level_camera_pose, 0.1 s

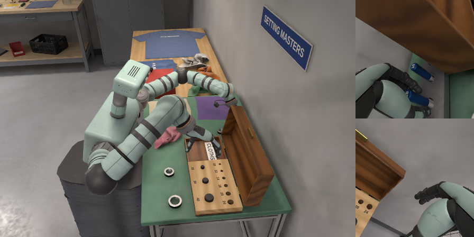R 70 649 680, 0 100 0, 99 0 -16, 81, tips 13 -10 103, 18 89 104, 3 90 105. L 298 943 1185, 0 100 0, -73 0 68, 22, tips 13 -21 104, 18 -56 105, 4 -56 105. Base. Camera 1847, -1 60 80, 100 2 0
R517662420500600500599500484081t500500500i500500500m500500500 L574736546500600500427500568022t500500500i500500500m500500500 B500500500

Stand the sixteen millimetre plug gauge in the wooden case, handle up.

L574736546500600500427500568014t500496500i500505500m500505500
